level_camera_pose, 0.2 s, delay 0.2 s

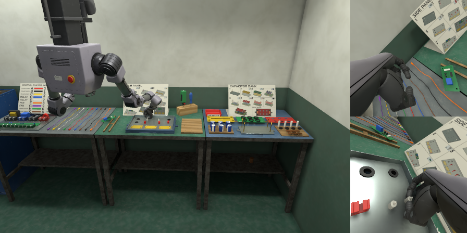R -245 791 1770, -3 100 2, -66 -4 75, 0, tips 14 35 108, 22 56 110, 5 43 68, -11 40 60, -27 38 55. L -728 592 1799, -1 100 0, -32 0 -95, 9, tips 15 -29 108, 22 -63 110, 5 -44 74, -11 -40 66, -27 -38 60. Base. Camera 1599, 0 40 92, 100 1 0
R439698693497600502434496575000t500500500i500500500m500500500r500500500l500500500 L318648700499600500468500405009t500500500i500500500m500500500r500500500l500500500 B500500500

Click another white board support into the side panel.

R439699692497600502434497575001t505519489i498479485m500501495r500501498l500502496 Lt500499500m500500499r500500499
